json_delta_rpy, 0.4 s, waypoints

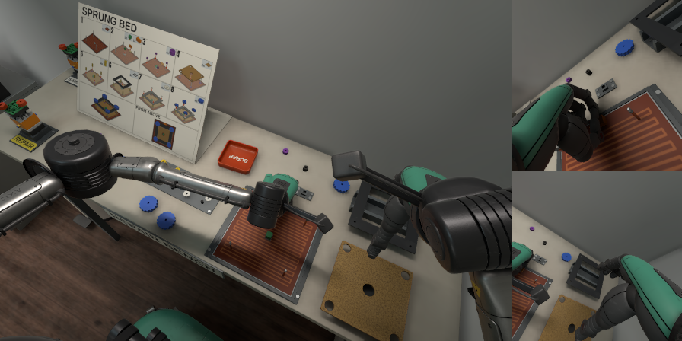R 491 -244 241, 0 0 -100, 100 0 0, 96, tips 15 -12 123, 21 106 124, 4 106 125, -13 107 122, -28 104 102. L 540 -76 8, 2 -1 -100, -99 -15 -2, 0, tips 18 -42 101, 22 -53 102, 6 -44 66, -10 -40 59, -21 -40 53. Base. Camera 240 -152 603, 49 26 -83, 52 -85 4

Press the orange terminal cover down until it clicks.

{"right": {"position": {"x": 3.2, "y": -1.2, "z": -1.3}, "rotation": {"roll": 0.1, "pitch": 0.1, "yaw": 0.0}}, "left": {"position": {"x": -0.7, "y": -0.8, "z": 10.1}, "rotation": {"roll": 0.7, "pitch": 0.9, "yaw": 0.0}, "grip": 0.02, "thumb": {"thumb_x": -0.6, "thumb_y": 10.4, "thumb_z": 5.3}, "index": {"index_x": -3.4, "index_y": -7.9, "index_z": 4.7}, "middle": {"middle_x": 0.0, "middle_y": 1.6, "middle_z": 5.5}, "ring": {"ring_x": 0.0, "ring_y": 0.3, "ring_z": 4.9}, "little": {"little_x": -0.1, "little_y": 0.2, "little_z": 2.5}}}
